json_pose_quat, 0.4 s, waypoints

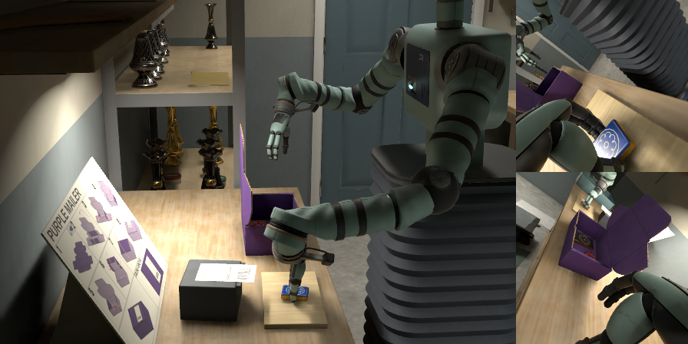R 400 -228 939, 0 0 -100, 53 85 0, 55, tips 13 5 105, 18 73 105, 3 73 105. L 428 390 825, 5 -1 -100, 23 97 0, 35, tips 13 -15 104, 15 -63 105, 3 -63 105. Base. Camera 578 1565 1452, -6 -95 -30, -100 7 0
{"right": {"position": [0.400, -0.228, 0.939], "rotation": [0.001, 0.274, 0.962, 0.000], "gripper": 0.055, "thumb": [0.013, 0.005, 0.105], "index": [0.018, 0.073, 0.105], "middle": [0.003, 0.073, 0.105]}, "left": {"position": [0.428, 0.390, 0.825], "rotation": [0.026, 0.113, 0.993, -0.004], "gripper": 0.035, "thumb": [0.013, -0.015, 0.104], "index": [0.015, -0.063, 0.105], "middle": [0.003, -0.063, 0.105]}, "base": [0.000, 0.000, 0.000]}

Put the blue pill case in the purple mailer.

{"right": {"gripper": 0.056, "index": [0.018, 0.074, 0.105], "middle": [0.003, 0.074, 0.105]}, "left": {"position": [0.429, 0.383, 0.898], "rotation": [0.027, 0.104, 0.994, -0.003], "gripper": 0.020, "thumb": [0.017, -0.055, 0.088], "index": [0.016, -0.036, 0.096], "middle": [0.004, -0.048, 0.100]}}
